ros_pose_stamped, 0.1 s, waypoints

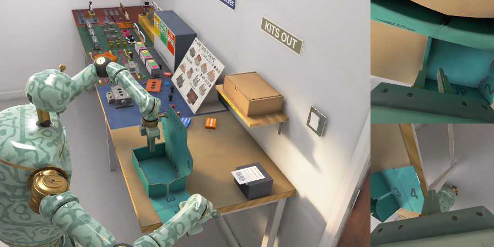R 534 -295 854, -3 47 -88, 4 -88 -47, 0. L 519 90 934, 2 1 -100, 5 -100 -1, 26. Base. Camera 189 -1134 1907, 30 77 -56, 94 -34 4
right_pose: {position: {x: 0.5340, y: -0.2953, z: 0.8539}, orientation: {x: -0.970, y: -0.024, z: 0.010, w: 0.242}}
right_gripper: {position: 0.0000}
left_pose: {position: {x: 0.5185, y: 0.0898, z: 0.9340}, orientation: {x: -1.000, y: -0.024, z: -0.008, w: 0.007}}
left_gripper: {position: 0.0261}
base: {forward: 0.0000, left: 0.0000, turn_left: 0.000}

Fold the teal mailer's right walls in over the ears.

right_pose: {position: {x: 0.5362, y: -0.2945, z: 0.8527}, orientation: {x: -0.970, y: -0.023, z: 0.009, w: 0.241}}
left_pose: {position: {x: 0.5169, y: 0.0901, z: 0.9222}, orientation: {x: -1.000, y: -0.025, z: -0.002, w: -0.001}}
left_gripper: {position: 0.0258}
base: {forward: -0.0001, left: 0.0001, turn_left: 0.001}
